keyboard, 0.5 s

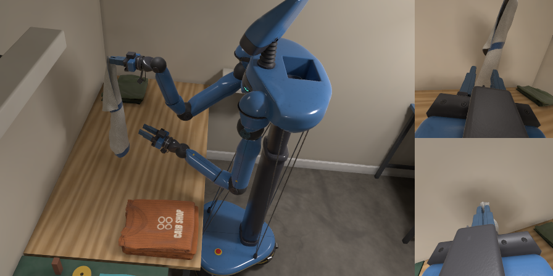R -358 859 1472, -97 11 23, 23 0 97, 5. L -206 1161 1342, -91 -25 33, 34 -1 94, 36. Base. Camera 1479, 7 66 75, 100 -10 0

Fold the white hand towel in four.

R> d9 f8 w75 q1 l1 z2 L> d9 f17 s5 k2 l6
